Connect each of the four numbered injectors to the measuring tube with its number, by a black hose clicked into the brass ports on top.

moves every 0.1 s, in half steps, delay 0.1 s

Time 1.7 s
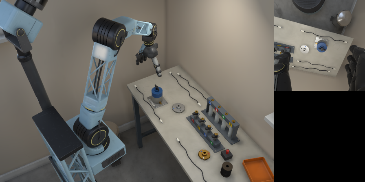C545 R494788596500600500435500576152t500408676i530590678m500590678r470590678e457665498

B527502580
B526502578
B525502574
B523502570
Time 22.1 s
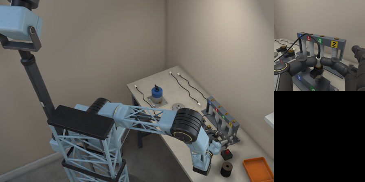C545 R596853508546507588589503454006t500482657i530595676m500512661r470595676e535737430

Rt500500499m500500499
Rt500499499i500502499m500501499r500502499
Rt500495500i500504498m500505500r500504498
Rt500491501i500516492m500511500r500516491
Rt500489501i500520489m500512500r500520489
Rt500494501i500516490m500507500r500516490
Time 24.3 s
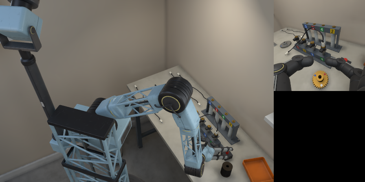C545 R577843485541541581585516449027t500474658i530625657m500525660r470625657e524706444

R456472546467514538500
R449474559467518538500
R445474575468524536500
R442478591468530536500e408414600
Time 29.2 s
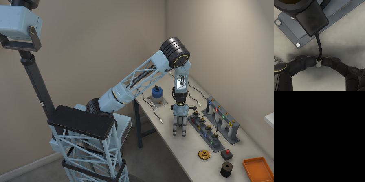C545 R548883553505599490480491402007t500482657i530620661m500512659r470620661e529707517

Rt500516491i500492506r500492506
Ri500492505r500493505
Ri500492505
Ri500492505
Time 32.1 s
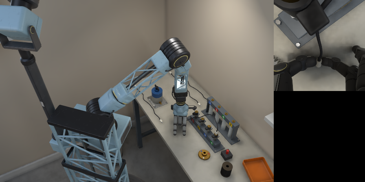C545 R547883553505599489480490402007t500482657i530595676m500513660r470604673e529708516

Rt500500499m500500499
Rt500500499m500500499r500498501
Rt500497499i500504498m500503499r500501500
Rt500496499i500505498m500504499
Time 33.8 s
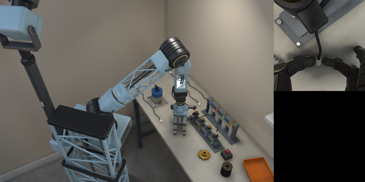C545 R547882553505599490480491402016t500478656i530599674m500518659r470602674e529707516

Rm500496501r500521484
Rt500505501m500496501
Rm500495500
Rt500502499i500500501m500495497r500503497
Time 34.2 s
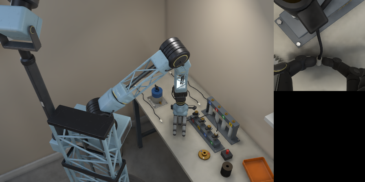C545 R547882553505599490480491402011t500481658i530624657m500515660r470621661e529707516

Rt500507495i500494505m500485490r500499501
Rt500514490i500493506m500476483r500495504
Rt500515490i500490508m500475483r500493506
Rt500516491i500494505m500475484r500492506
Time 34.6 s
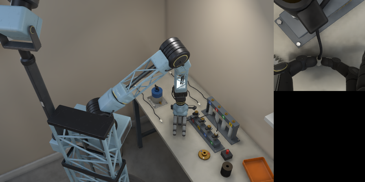C545 R547882553505599490480491402007t500483657i530617663m500513659r470620661e529707516

Ri500496503r500492506
Ri500498501r500493505
Ri500498501r500494504
hold
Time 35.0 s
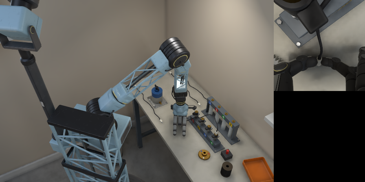C545 R547882553505599490480491402006t500484657i530610669m500513659r470610669e529707516

Ri500495503r500497502
R500496500i500494503r500497502
R499490501
R497476500i500495502r500499500
R497462500i500494503
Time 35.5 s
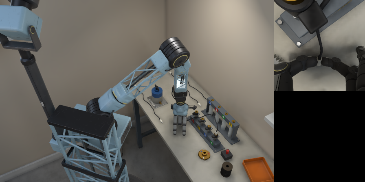C545 R547881553505599490480491402006t500484657i530603673m500513659r470605672e528706516

R497450500i500494503r500499500
R497446500i500494503r500496502
R500464500
R500486500m500475484r500495502
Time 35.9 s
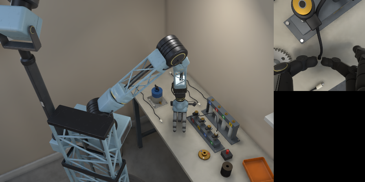C545 R547872553506599490480491402006t500484657i530597676m500513659r470603673e525700511

hold
Rr500496502
Rr500496502
R501496496
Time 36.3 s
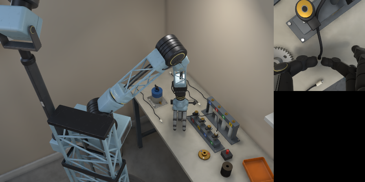C545 R547870553505599490480491402006t500484657i530595677m500513659r470598675e524699510

R514476477
R526450453
R532430440
R532424443e464452430
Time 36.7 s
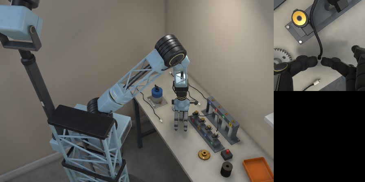C545 R549866548506599490480491402006t500484657i530595677m500513659r470595676e522695504

R531420458
R527414468
R526416475497498494500
R525424480493496487500
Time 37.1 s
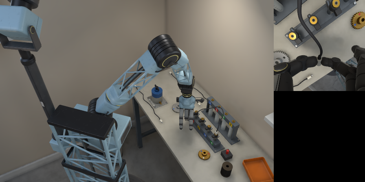C545 R556849539506599490480491402006t500484657i530595677m500513659r470595677e514685491

R534428488488496472500
R546428489483496459500
R562428493485496452500
R574432498487498452500
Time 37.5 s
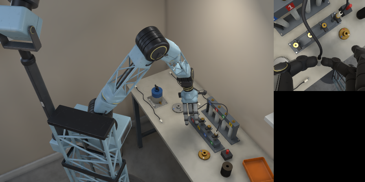C545 R563833535523596483481487403006t500484657i530595677m500513659r470595677e501675494

R582442501489500454500
R582454503492502456500e490500540
R581466508493502458500e507510534
R581478508495500459500e522520532
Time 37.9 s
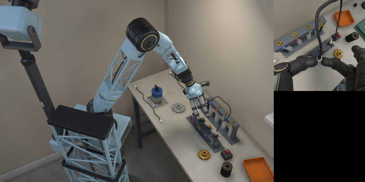C545 R579821535551583477478487403006t500484657i530595677m500513659r470595677e493671504

R578488511497498459500
R575498511500496462500
R568508509502492463500
R564518508500490465500
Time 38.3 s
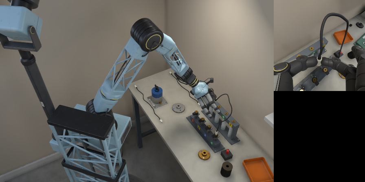C545 R594817536569568475475490404006t500484657i530595677m500513659r470595677e498676509

R558526508501488467500
R553530506502484469500
R545536502502480472500
R537542499504476476500
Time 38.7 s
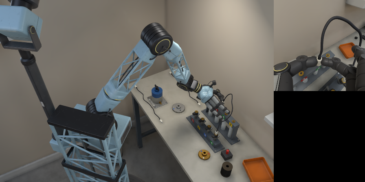C545 R608821538586549482482497402006t500484657i530595677m500513659r470595677e509685512

R533552501502480483500
R528560499503484489500
R517546500
R507522498
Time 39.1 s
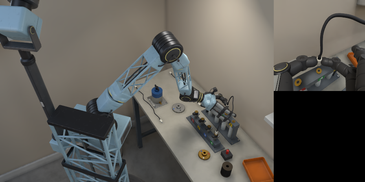C545 R616830538592538495495500400006t500484657i530595677m500513659r470595677e521696511

hold
R497500500500498500500
hold
hold
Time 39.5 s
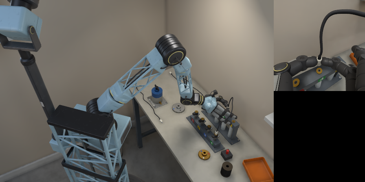C545 R616833538593537497496500400006t500484657i530595677m500513659r470595677e524699511

hold
R500502500
R500516497497500500500t500520486m500469479
R498530496496500502500m500468478e517522502
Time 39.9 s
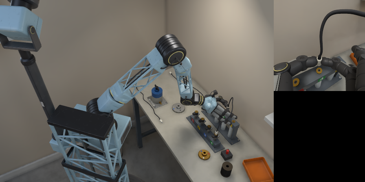C545 R616833538593537497497500400006t500484657i530595677m500513659r470595677e524699511

R497532497496500502500t500522485m500467477e517522502
R499522499e514518502
R499518499
R500518500
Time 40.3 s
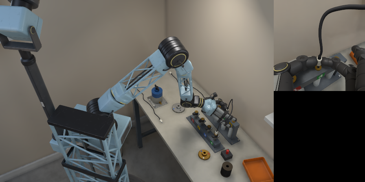C545 R616838537593537496497497400005t500484657i530595677m500513659r470595677e527703511

R500512500
hold
hold
hold
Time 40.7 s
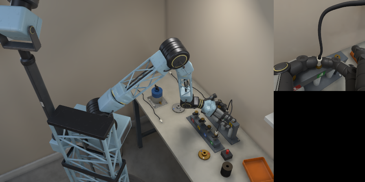C545 R616840538593537496497498400005t500484657i530595677m500513659r470595677e528705512

R500510500
R501516499499500499500
R501520499
R501522499
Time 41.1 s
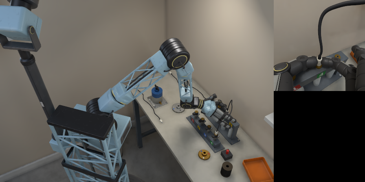C545 R616841538593536496497497400005t500484657i530595677m500513659r470595677e529705512

Rt500521486m500466474
R501520499
hold
hold
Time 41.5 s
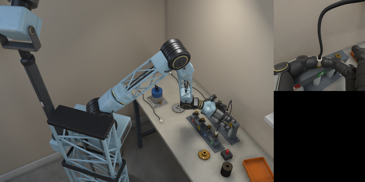C545 R616842538593536496497497400005t500484657i530595677m500513659r470595677e529707513

R500514500500500497500
R500516500500500494500
hold
R500514500
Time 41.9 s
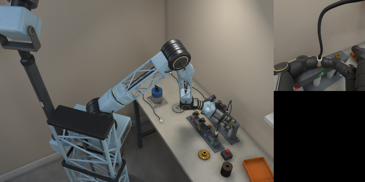C545 R616842538594534496496497400005t500484656i530595677m500513659r470595677e530708513

R500510500
R500504500
R499500499
R497498500
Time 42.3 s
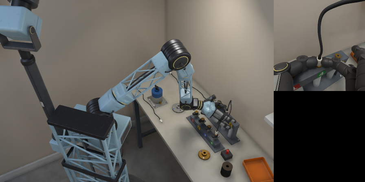C545 R616842538594534496497497400005t500484657i530595677m500513659r470595677e530708513

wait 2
Rt500511494m500481489
Rt500500499m500499500
Rt500499500
Rm500500499
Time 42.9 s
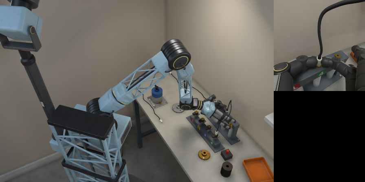C545 R616842538594534496497497400007t500483657i530595677m500514660r470595677e530707513

Rt500500499
Rt500499499m500500499
Rt500495499i500502499m500504499r500502499
Rt500490501i500516491m500509500r500516491
Rt500491501i500520488m500510500r500520488
Rt500495501i500519488m500506501r500519488
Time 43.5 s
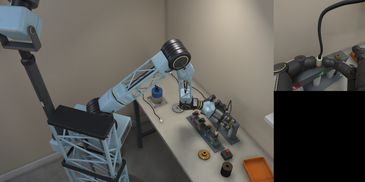C545 R616842538594534496497497400017t500478657i530599675m500519659r470599675e530707513

Rt500499500i500514490m500502500r500514490
Ri500510492r500511492
Ri500508494r500507494
Rr500504497
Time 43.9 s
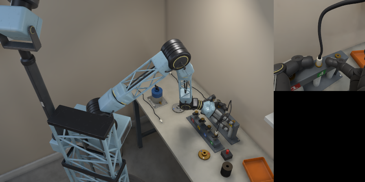C545 R616842538594534496496497400028t500473657i530619661m500525660r470620661e530707513

R489492500r500501499
R466480501r500504496
R439472503r500503497
R419476504r500503497
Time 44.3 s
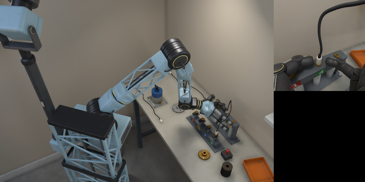C545 R613840538594534496497497400028t500474657i530625657m500525660r470623659e528705513

R404486505
R394494504r500504496
R397498504496500502500
R411500504492496506500r500507494
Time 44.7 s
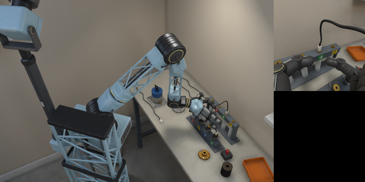C545 R595836539594534497498498400028t500474657i530624657m500525660r470618663e523700516

R432500502485490516500i500500499r500508492e470466499
R448500500473484529500r500513488e451442484
R452496501464480535500i500502497r500517485
R455498507461476538500i500504496r500519483
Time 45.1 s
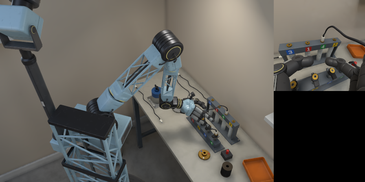C545 R582837539591542505511488401027t500474657i530621660m500525660r470610669e518694515

R456500505460474536500i500504495r500521481
R455498507460472534500i500505495r500520480
R454502511461466532500
R454508517464462532500i500503497r500505495
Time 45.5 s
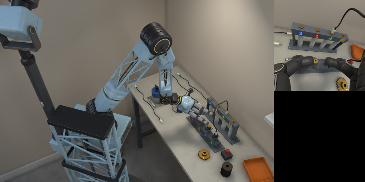C545 R573838541577563511538469413027t500474657i530619662m500525660r470624657e505681511

R452508515467460532500r500501499
R445508520468456531500i500506495r500500501
R441510521470454529500
R436512522473454529500i500508493r500499501
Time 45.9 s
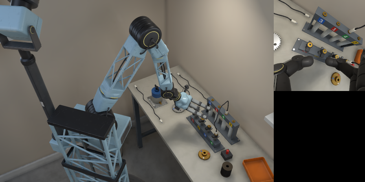C545 R562840545558580513568461438027t500474657i530618663m500525660r470626656e494674513

R429512526474452528500i500503497
R423514529477450528500
R417518532478448526500
R410522534481448523500
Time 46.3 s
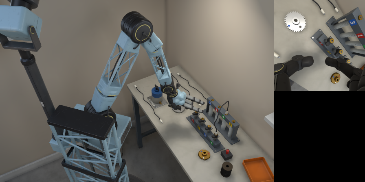C545 R547843550537592513590468472027t500474657i530624657m500525660r470625656e485671520

R403530535482446522500
R396540534484444520500
R400558530482444516500
R410578519480444509500
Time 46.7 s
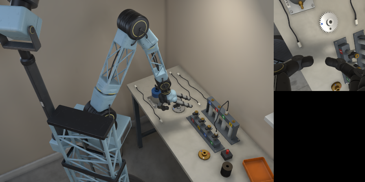C545 R527849557518598511597481513027t500474657i530625657m500525660r470625657e482672528

R434588512485456505500
R468584505493478502500
R493560499
R500530497
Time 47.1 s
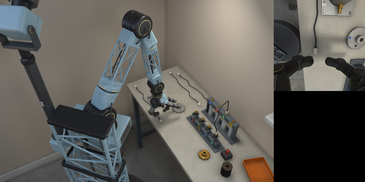C545 R513865560511599505589487543027t500474657i530625657m500525660r470625657e487683544

hold
R500498500500500500500
hold
hold
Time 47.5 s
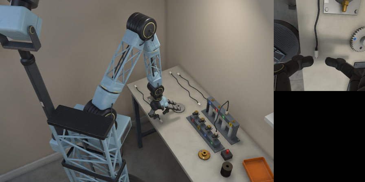C545 R513869560511599505589487543027t500474657i530625657m500525660r470625657e491686545

R500528497500496500500
R500554494500492500500
R500562494
R500548497
